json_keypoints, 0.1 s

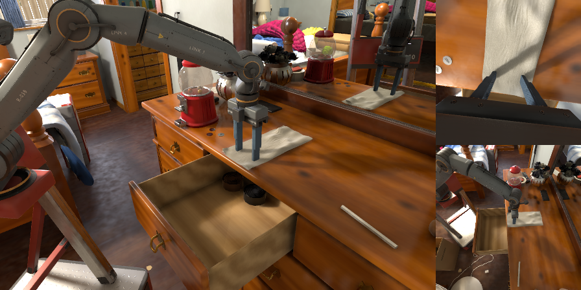R 740 247 854, 0 1 -100, 71 -70 0, 69. Camera 785 -546 1328, -15 86 -49, 99 15 -4
{"arm": {"points": [739.6, 246.0, 973.7, 708.7, 278.6, 853.9, 771.6, 216.2, 853.5]}}

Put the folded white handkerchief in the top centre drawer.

{"arm": {"points": [733.7, 218.3, 970.6, 700.1, 247.6, 850.7, 768.0, 190.4, 850.6]}}
